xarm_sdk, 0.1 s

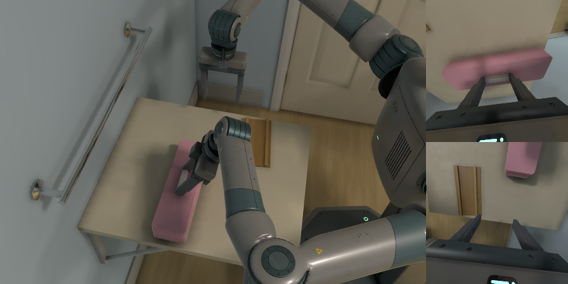R 542 -284 118, 0 0 -100, 97 -24 0, 92. L 656 -7 78, 46 -12 -88, 25 97 0, 69. Base. Camera 616 648 1057, -3 -62 -78, -100 3 2
right.set_servo_cartesian([541.6, -284.3, 118.5, -179.9, 0.0, 75.9])
right.set_gripper_position(609)
left.set_servo_cartesian([655.7, -7.2, 78.4, -180.0, 28.3, 165.3])
left.set_gripper_position(460)
base.move(0.0, 0.0, 0.0)

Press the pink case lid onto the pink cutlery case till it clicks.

right.set_servo_cartesian([541.7, -284.3, 118.5, -179.9, 0.1, 75.9])
left.set_servo_cartesian([655.6, -7.0, 66.6, -180.0, 27.9, 165.3])
left.set_gripper_position(396)
base.move(0.0, -0.1, 0.0)
